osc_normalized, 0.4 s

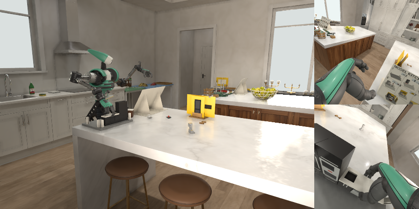R 329 -671 100, 7 13 -99, 88 -48 0, 45, tips 15 14 125, 23 75 126, 6 75 125, -10 43 56, -22 42 51. L 459 306 359, 32 -69 -65, -91 -42 0, 64, tips 15 -7 124, 24 -86 125, 6 -86 125, -10 -40 66, -22 -40 59. Base. Camera 979 -2348 519, -15 97 -19, 99 15 0

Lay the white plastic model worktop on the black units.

[-0.003, 0.000, 0.019, 0.000, 0.000, 0.000, -0.11, 0.000, -0.077, 0.006, 0.001, 0.048, 0.006, 0.000, 0.048, 0.007, 0.000, 0.000, 0.000, 0.000, 0.000, 0.000, 0.000, 0.000, 0.000, 0.000, 0.000, 0.000, -0.33, 0.000, 0.000, 0.000, 0.000, 0.000, 0.000, 0.000, 0.000, 0.000, 0.000, 0.000, 0.000, 0.000, 0.000, 0.000, 0.000, 0.000, 0.000]
